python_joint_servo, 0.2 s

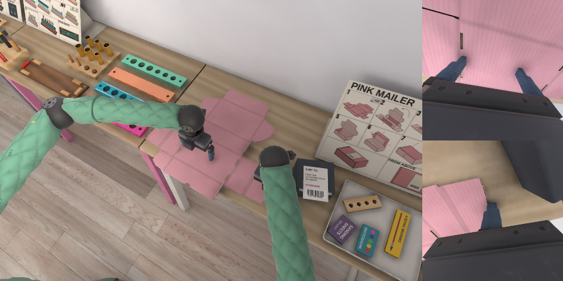R joints 96 46 -94 89 90 -93 36, 872 -305 13, 2 -9 -100, 13 -99 9, 0. L joints 88 24 -81 89 87 -97 72, 831 -2 15, 0 0 -100, 13 -99 0, 109. Torso joints 449. Base. Camera 502 -426 959, 36 38 -86, 64 -76 -7
right.servo_j([1.678, 0.795, -1.638, 1.558, 1.562, -1.622, 0.630])
right.gripper.move(0.000)
left.servo_j([1.531, 0.423, -1.421, 1.559, 1.523, -1.699, 1.262])
left.gripper.move(0.109)
torso.move(0.449)
base.move(0.000, 0.000, 0.000)

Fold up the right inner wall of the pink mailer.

right.servo_j([1.676, 0.789, -1.636, 1.558, 1.565, -1.621, 0.635])
left.servo_j([1.518, 0.423, -1.429, 1.559, 1.513, -1.686, 1.264])
left.gripper.move(0.110)
torso.move(0.448)
